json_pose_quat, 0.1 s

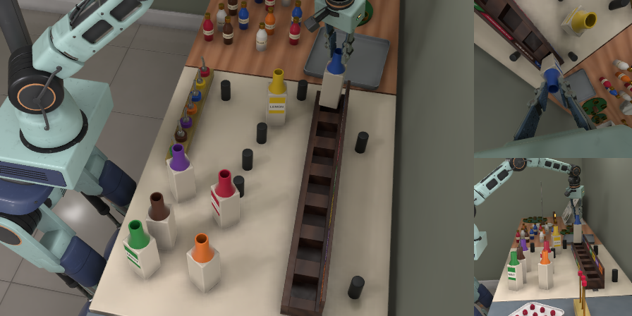R 628 343 1007, 10 22 -97, -90 44 1, 26. Base. Camera 606 -750 1903, -13 62 -77, 98 20 0
{"arm": {"position": [0.628, 0.343, 1.007], "rotation": [0.101, -0.524, 0.843, 0.068], "gripper": 0.026}, "base": [0.000, 0.000, 0.000]}

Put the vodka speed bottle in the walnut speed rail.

{"arm": {"position": [0.630, 0.342, 1.009], "rotation": [0.100, -0.535, 0.836, 0.069], "gripper": 0.000}}
